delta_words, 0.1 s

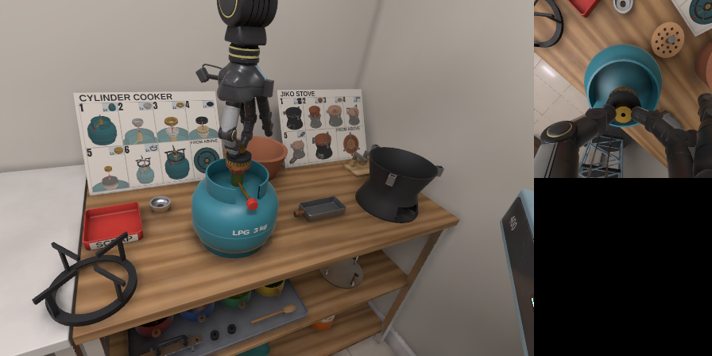R -33 283 596, 1 100 0, 37 0 93, 20, tips 0 -22 175, 30 111 168, 0 21 177, -30 109 170. Camera 552, 6 52 85, 99 -11 0

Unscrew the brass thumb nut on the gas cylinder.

R up 1 ccw 25 close 14t500517493i500492505m500472488r500499500
